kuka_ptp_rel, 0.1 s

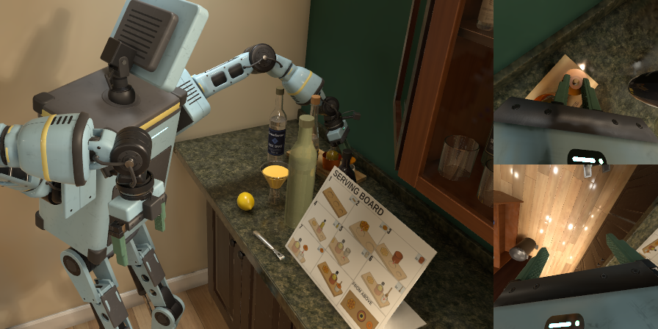R joints 3 132 27 111 132 -85 34, 366 -338 1241, 0 0 -100, 0 100 0, 110. L joints -36 127 -9 69 -3 25 -48, 511 669 978, 50 5 -87, 8 -100 -1, 23. Torso joints 490. Base. Camera 895 -930 1891, -39 76 -52, 89 46 2

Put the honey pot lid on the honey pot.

L: PTP_REL {A1 -0.94, A2 -0.33, A3 0.73, A4 0.00, A5 0.00, A6 -0.60, A7 -0.25}
L: GRIP(0.0)
